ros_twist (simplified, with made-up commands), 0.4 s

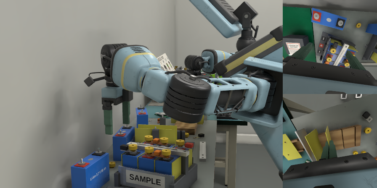R 417 -356 105, 0 0 -100, -16 99 0, 1. L 457 403 204, 0 0 -100, 0 -100 0, 110. Base. Camera -34 1432 511, 37 -91 -18, -93 -37 -2

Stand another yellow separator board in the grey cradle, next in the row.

right_twist: {linear: {x: 0.008, y: 0.089, z: 0.133}, angular: {x: 0.00, y: 0.00, z: 0.00}}
right_gripper: {position: 0.000}
left_twist: {linear: {x: 0.000, y: 0.000, z: 0.000}, angular: {x: 0.00, y: 0.00, z: 0.00}}
left_gripper: {position: 0.110}
cmd_vel: {linear: {x: 0.000, y: 0.000}, angular: {z: 0.000}}
